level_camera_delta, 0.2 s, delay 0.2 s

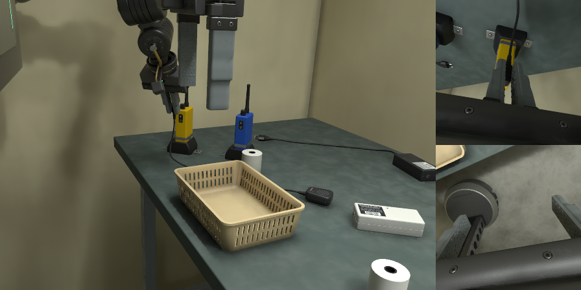R -15 78 424, 0 100 0, 31 0 -95, 110. L -104 244 981, 13 88 46, -96 0 27, 9. Base. Camera 387, 1 33 95, 100 -4 0

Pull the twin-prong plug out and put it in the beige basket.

R499499500500500500500 L498451497500500500491 B500500500
